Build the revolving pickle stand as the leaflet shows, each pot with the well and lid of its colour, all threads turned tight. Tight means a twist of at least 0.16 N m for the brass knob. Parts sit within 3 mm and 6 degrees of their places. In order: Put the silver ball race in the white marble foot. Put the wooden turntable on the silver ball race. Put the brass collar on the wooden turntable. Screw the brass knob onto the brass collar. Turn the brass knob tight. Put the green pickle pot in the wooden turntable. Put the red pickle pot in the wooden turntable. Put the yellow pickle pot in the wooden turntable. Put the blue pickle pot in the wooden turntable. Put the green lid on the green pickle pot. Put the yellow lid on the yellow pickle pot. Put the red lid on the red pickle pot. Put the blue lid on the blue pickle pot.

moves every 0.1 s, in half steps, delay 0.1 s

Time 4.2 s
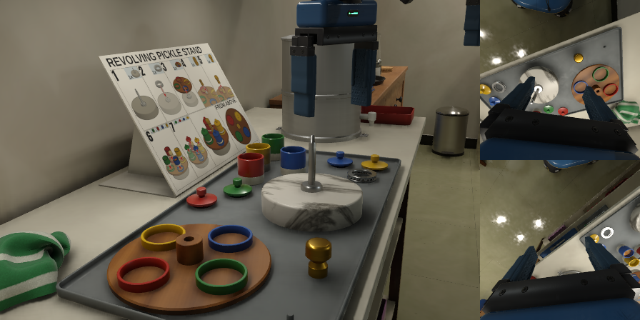C518 R623515475500600500418500443094e665481412 L532529393500600500418500443094e583491335

hold
B501499501
B504498505
B508496511
B512495516
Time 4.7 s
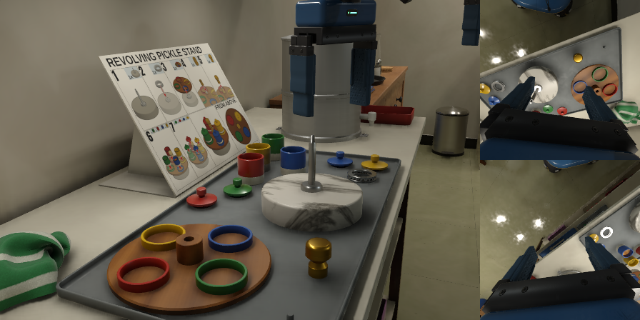C518 R622515476500600500418500442094e665481413 L532529393500600500418500442094e582491335

B516493521
B520491526
B523489530
B526489533
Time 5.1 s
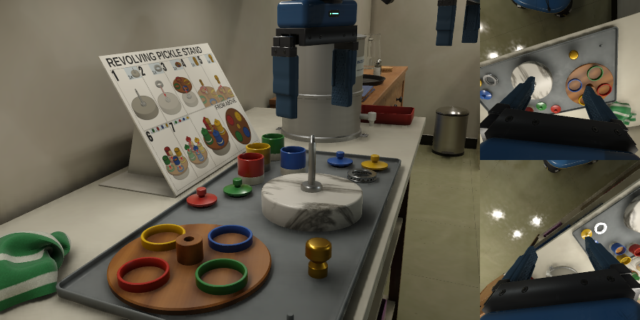C518 R611515480500600500422500437094e658481420 L526529392500600500422500437094e580491337

B529488536
B531487539
R498500500 B532486542
B532486543
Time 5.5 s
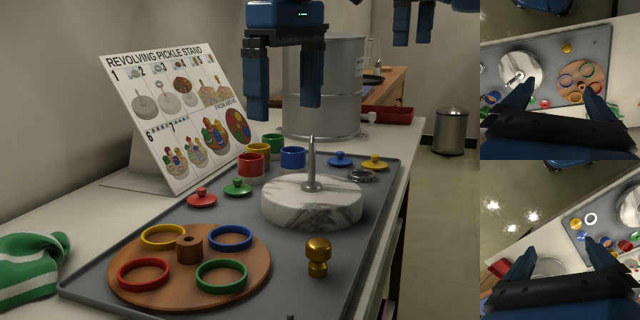C518 R588515488500600500431500428094e644481432 L515529390500600500431500428094e576491341

B533486543
B533486543
B533486543
B532486541
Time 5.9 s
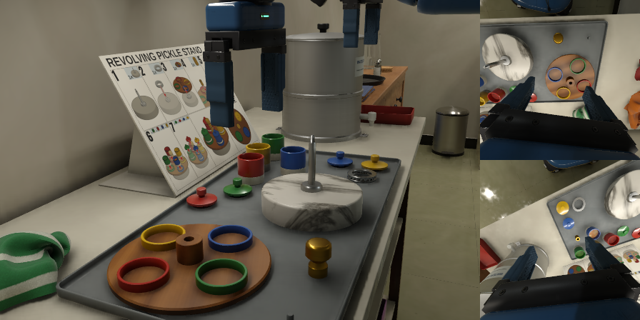C518 R566515491500600500439500420094e625481444 L505529386500600500439500420094e570491345

B530487538
B527488536
B525489533
B522490529
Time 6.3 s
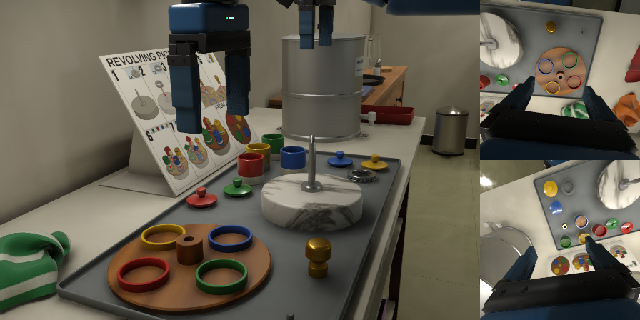C518 R540516493500600500451500413094e608481453 L493530380500600500451500413094e565491348

B519492525
B515493520
B512495515
B508497510
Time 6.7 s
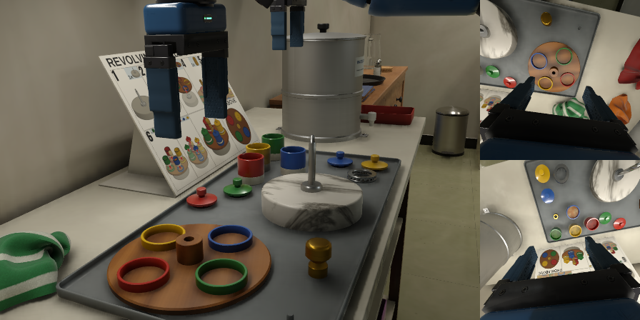C518 R526515492500600500457500410094e596481457 L488530376500600500457500410094e561491349

hold
hold
hold
hold
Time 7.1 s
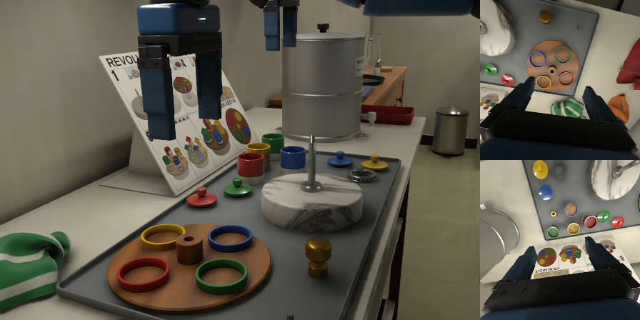C518 R524515491500600500458500409094e593481458 L487530375500600500458500409094e560491350

hold
hold
R511514492501496504476 L495522509500502500460
R527530481504490510500 L494546515500502500460
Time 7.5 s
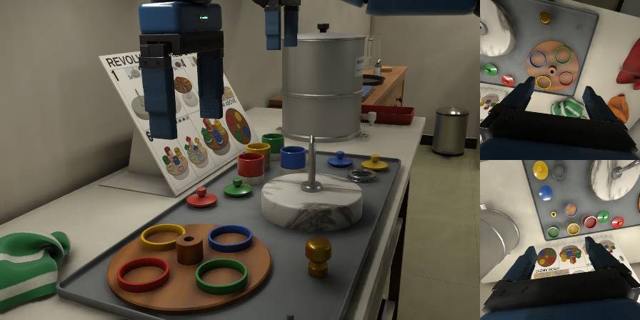C518 R524515491499600500458500409094e593481458 L487530375500600500458500409094e560491350

R542544473507482515500 L493568519500504500460
R549552467507476519500 L492582524500506500460
R551554465506474521500 L490590526500508500473
R547554468506474521500 L490592526500508502500
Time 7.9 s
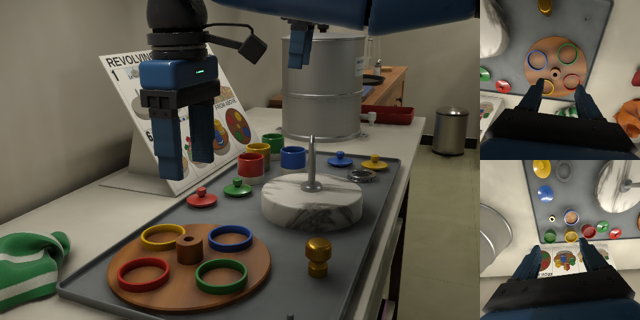C518 R534526485487599504472500404070e607491451 L485546380501600499454500411054e559490351

R545552468504476522500 L491582520502506502500
R543550468504476524500 L494564513
R543550466502474524500 L497538507
R543550466500474524500 L500516502
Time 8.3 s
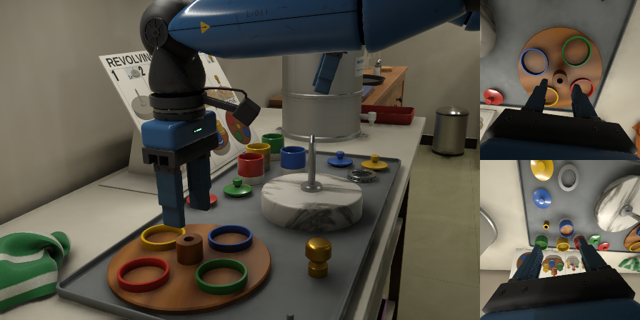C518 R543537478469595503491500400070e628498441 L484563384501600500451500413048e556488354

R545552466500474524500
R547554464500474522500
R547558464498474523500
R547562464496476521500
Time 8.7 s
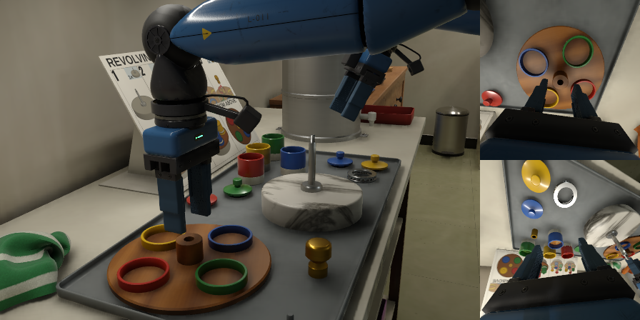C518 R552547471455589496509500400070e646498432 L484564384500600500451500413048e555488354

R539558469497482517500
R529548479500490510500
R514530489499496504500
R505514495
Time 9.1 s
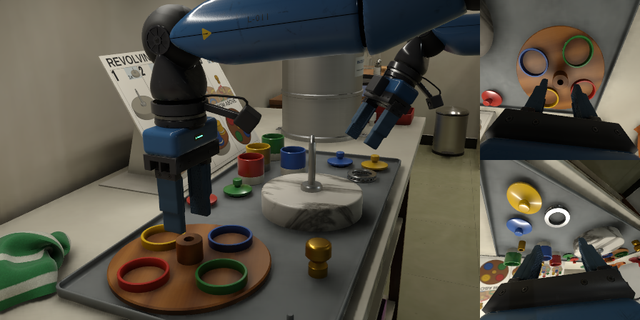C518 R561561464445583487523500403070e655497424 L484564384500600500451500413048e555488354

R500504500
hold
hold
hold
R500520500
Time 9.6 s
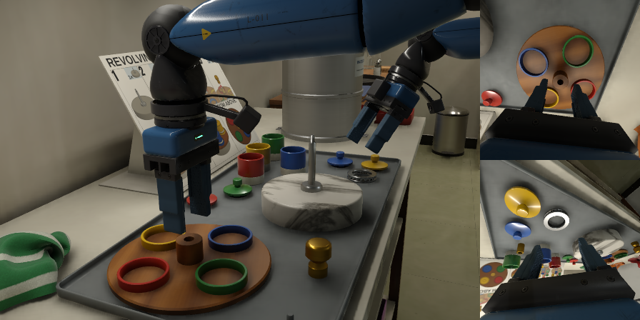C518 R561562464445583487523500403070e655497424 L484564384500600500451500413048e555488354

R502544498
R502556498
R500558500
R500546500
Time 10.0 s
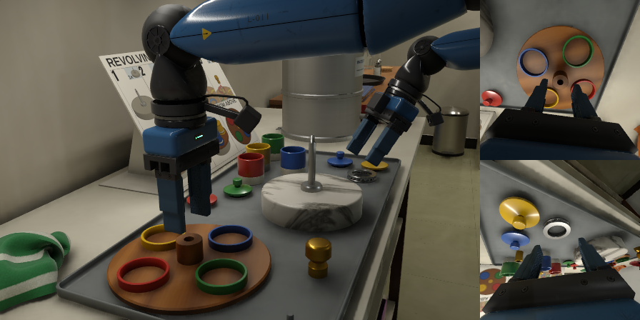C518 R561570464445583487523500403070e654497425 L484564384500600500451500413048e556488354

R502530500
R502514500
hold
hold
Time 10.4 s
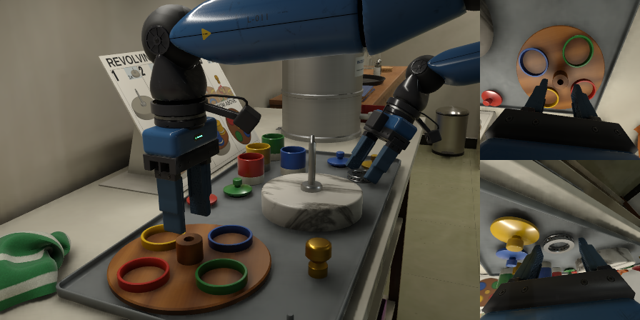C518 R561577464445583487523500403070e652498427 L484564384500600500451500413048e555488354

hold
hold
R500500500500500500476
hold
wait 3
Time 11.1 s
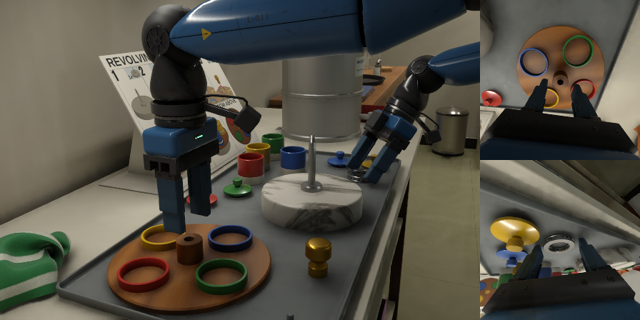C518 R561577464445583487523500403068e652498427 L484564384500600500451500413048e555488354

hold
hold
hold
R500490500
R500472498
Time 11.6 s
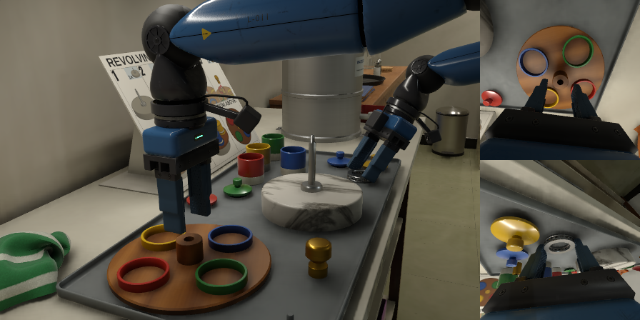C518 R561577464445583487523500403056e652498427 L484564384500600500451500413048e555488354

R492450491
R480432477
R467426463
R459430450
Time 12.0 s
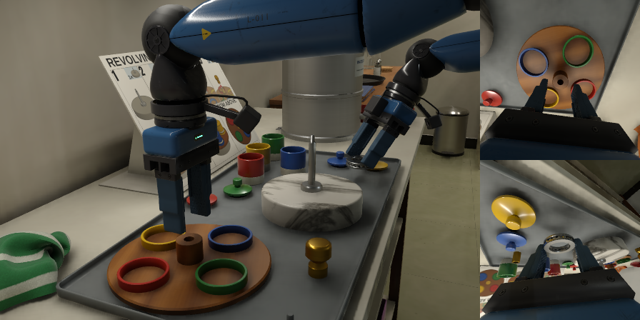C518 R560569463445583487523500403056e655497426 L484564384500600500451500413048e555488354

R452434443500498500500
R447438440
R446446436
R444450435
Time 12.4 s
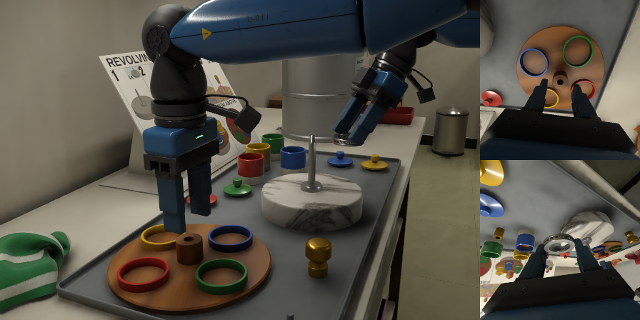C518 R550554451446583487523500403056e656497430 L484564384500600500451500413048e555488354

R442452433
R441456431
R446466436
R456484447
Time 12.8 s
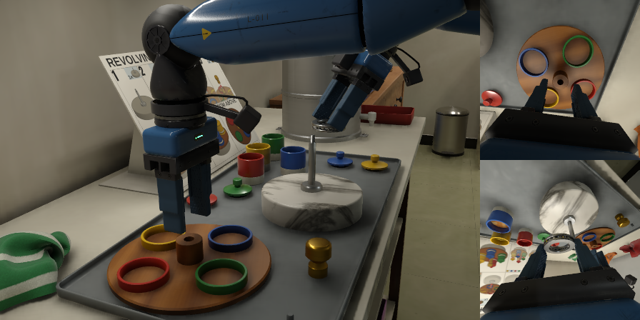C518 R536542435445583487523500403056e648498434 L484564384500600500451500413048e556488354

R469496463
R487502484
R497502496500500502500
hold
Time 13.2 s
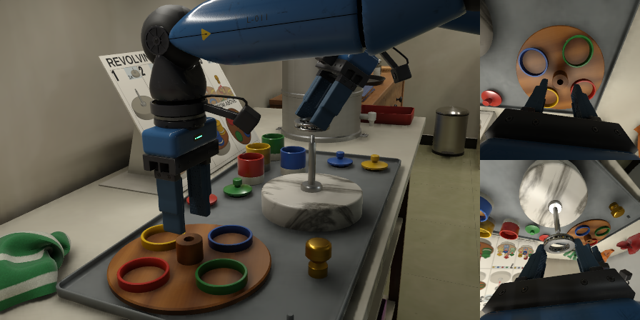C518 R529541426446583487523500403056e641499435 L484564384500600500451500413048e555488354

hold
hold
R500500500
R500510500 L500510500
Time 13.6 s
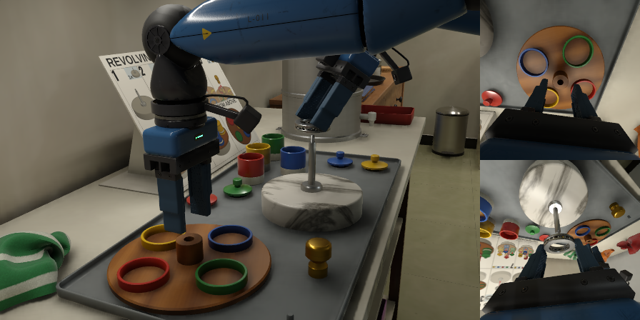C518 R529541426445582487523500403056e641499435 L484564384500600500451500413048e556488354

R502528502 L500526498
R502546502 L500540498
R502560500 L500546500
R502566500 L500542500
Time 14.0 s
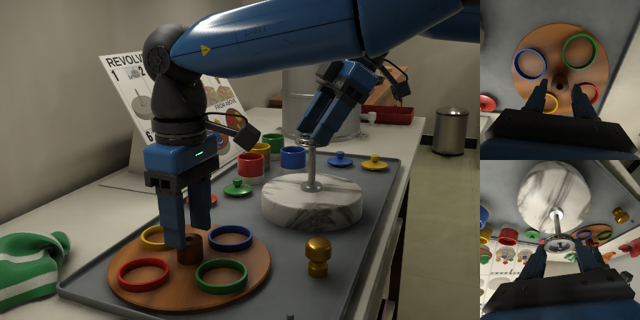C518 R529549427445583487523500403055e642499435 L484570384500600500451500413048e554487355

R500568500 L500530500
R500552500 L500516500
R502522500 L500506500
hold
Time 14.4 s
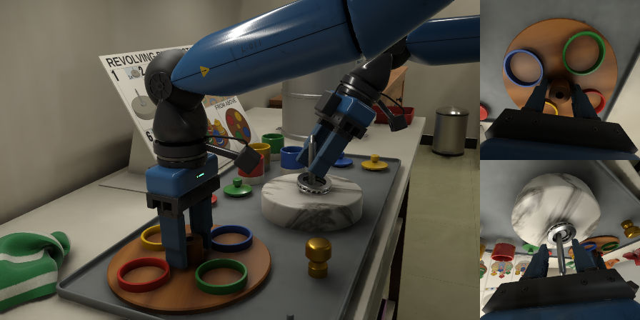C518 R529561427445582487523500403046e640499435 L483576384500600500451500413048e551485356

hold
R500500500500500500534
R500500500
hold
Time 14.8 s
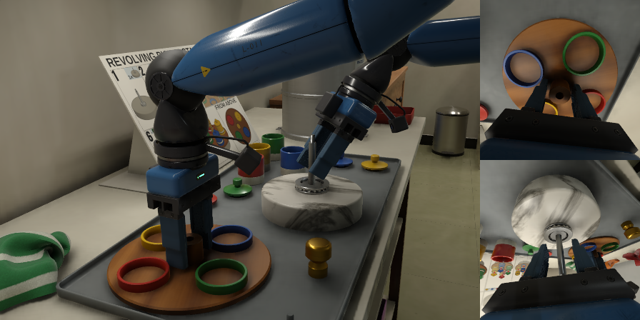C518 R529561427445582487523500403046e640499435 L484576384500600500451500413048e551485356

hold
hold
hold
hold
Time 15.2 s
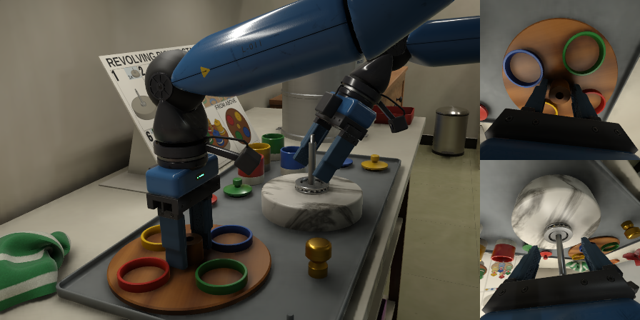C518 R529561427445582487523500403080e640499435 L483576384500600500451500413048e551485356

R500510500
R500526500
R500530500
R500524500
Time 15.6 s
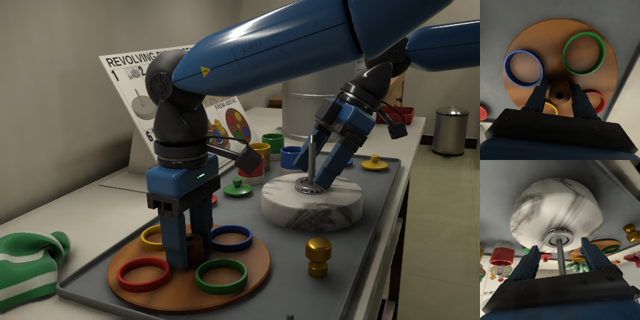C518 R529565427445583487523500403080e640499435 L484576384500600500451500413048e551485356

R500512500
R502504500
hold
hold
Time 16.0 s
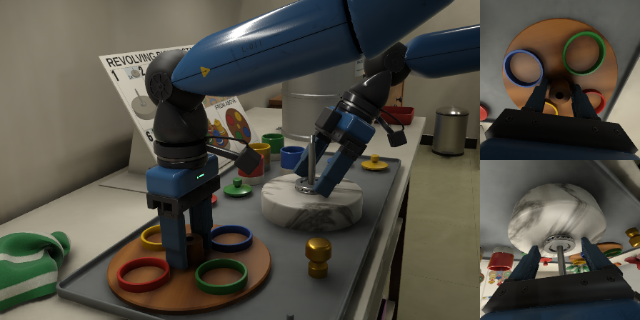C518 R530567427445582487523500403080e639499435 L483576384500600500451500413048e551485356

L500500500500500500476
hold
hold
hold
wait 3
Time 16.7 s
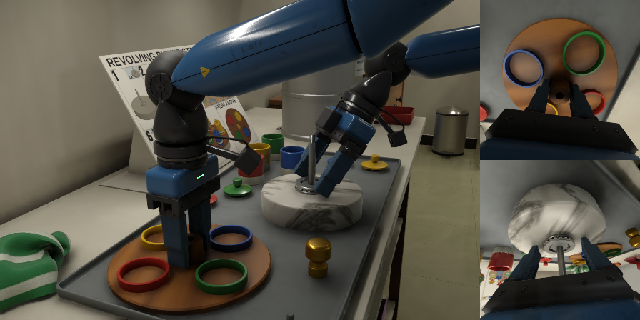C518 R530567426445582487523500403080e639499435 L483576384500600500451500413034e551484356

hold
hold
R507488503 L500484500
R518472509 L500460502
